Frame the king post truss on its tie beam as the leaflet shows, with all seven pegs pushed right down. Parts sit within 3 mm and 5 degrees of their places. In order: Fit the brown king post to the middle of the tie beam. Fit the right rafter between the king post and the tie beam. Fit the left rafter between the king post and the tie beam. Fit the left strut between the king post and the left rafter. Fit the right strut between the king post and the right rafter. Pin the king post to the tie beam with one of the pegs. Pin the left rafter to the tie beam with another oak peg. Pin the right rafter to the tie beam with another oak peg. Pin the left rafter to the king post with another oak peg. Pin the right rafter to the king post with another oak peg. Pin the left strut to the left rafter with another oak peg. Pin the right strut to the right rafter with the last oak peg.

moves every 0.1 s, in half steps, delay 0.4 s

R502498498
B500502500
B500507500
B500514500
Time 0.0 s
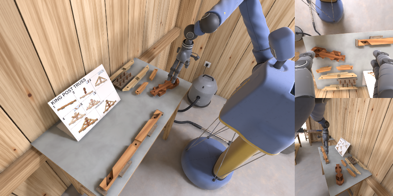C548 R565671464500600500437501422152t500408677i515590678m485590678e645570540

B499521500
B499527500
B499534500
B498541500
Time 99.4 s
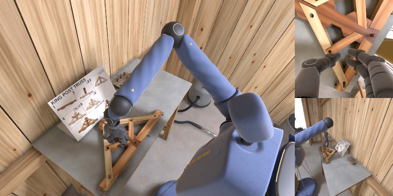C548 R478726372504600501598497481016t500480677i515519678m485518678e539601447

R516498626e568504565
R514496626e566506561
R512496624e563506552
R506496623e560506548
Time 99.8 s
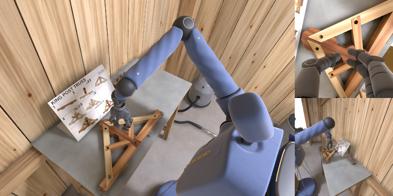C548 R482726399503600501598498481016t500480677i515519678m485518678e554601464

R502496625502500502500e554508541
R496496624e547508535
R492496624e537510530
R484496621e524512522
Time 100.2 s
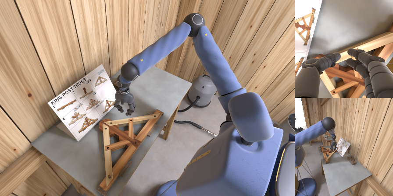C548 R485726423503600501598498481016t500480677i515519678m485518678e569602478

R476496622502500502500e514514517
R468496620e501514510
R461496617e484516502
R449496612e468520495
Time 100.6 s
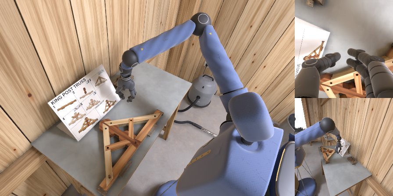C548 R484726451502600500598498481016t500480677i515519678m485518678e580603485

R443496607502500502500e457522488
R446498597
R452500586
R459502568
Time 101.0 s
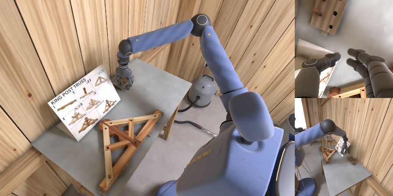C548 R476725481501600500598499481016t500480677i515519678m485518678e581605488

R469506551
R481510530
R489510515e485528505
R496506504
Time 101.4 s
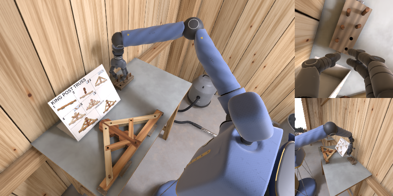C548 R465726502501600499598499481016t500480677i515519678m485518678e572610485

hold
hold
hold
hold
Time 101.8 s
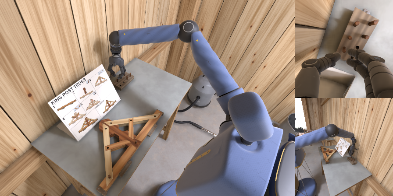C548 R461728509501600500598499481016t500480677i515519678m485518678e567614484

hold
R498496496
R499496494
hold
hold
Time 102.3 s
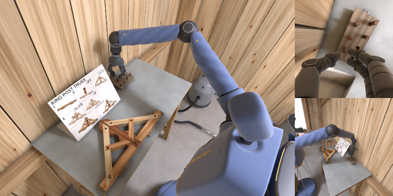C548 R461728509500600500598500481016t500480677i515519678m485518678e567615485

hold
R500506498
R500516496
R500526496
R500528496t500505500i500495500m500497500
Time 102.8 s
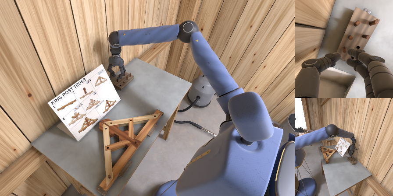C548 R461728509500600500598500481016t500480677i515519678m485518678e567615484

R502524496m500496500
R502514496t500505500i500495500
R500504498t500505500i500494500m500496500
Rt500505500i500495500m500496500
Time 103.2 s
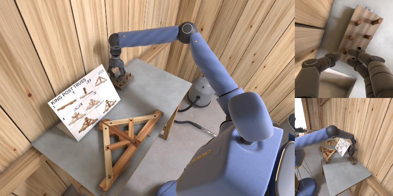C548 R461732509500600500598500481016t500480677i515519678m485518678e566617485

Rt500501500i500499500m500496501
Ri500500499m500496500
Rt500499499m500495500
Rt500504498i500496498m500499499
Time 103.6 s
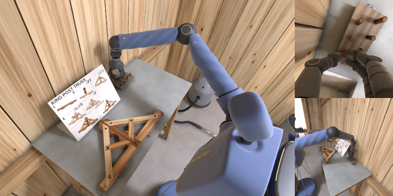C548 R461736509500600500598500481006t500485677i515514678m485514678e566619486

Rt500507497i500493498m500498498
Rt500510497i500491498m500497498
R502494496i500491497
R500484496
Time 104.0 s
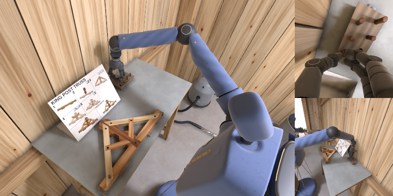C548 R461736509500600500598500481003t500485677i515514678m485509678e566619486

R500470496i500490496
R500446496t500506497
R507428491
R530424465
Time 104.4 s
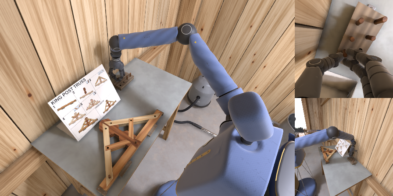C548 R461736509500600500598500481000t500489676i515514679m485506676e566619486

R554434437
R574456421e569460517
R581476409e570470521
R584492404500500498500e568482523
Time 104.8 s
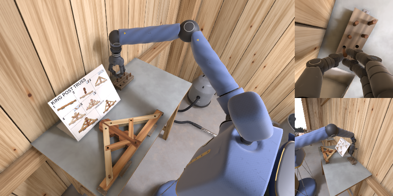C548 R462724507500600500598500481000t500489676i515514679m485506676e568614484

R584498402e562488522
R584500404e558492520
R584498402e555494517
R586498402e551494515
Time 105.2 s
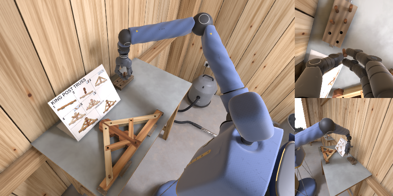C548 R478716490499600501598501481000t500489676i515514679m485506676e583604488

R586496400500500498500e545494512
R586498402e539494510
R584498404e535494507
R584498404e532494505
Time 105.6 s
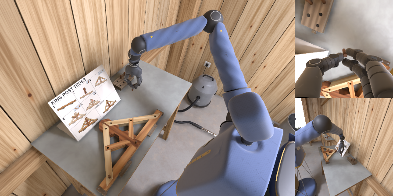C548 R496716470499600502598501481000t500489676i515514679m485506676e598600492

R582500403e526494503
R577500411e520494498
R568502422
R554506437498500498500
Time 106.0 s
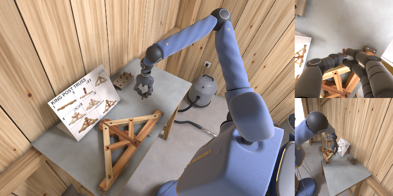C548 R514716450499600503598501481000t500489676i515514679m485506676e607598493

R541510450
R528512464
R514512479
R507508491
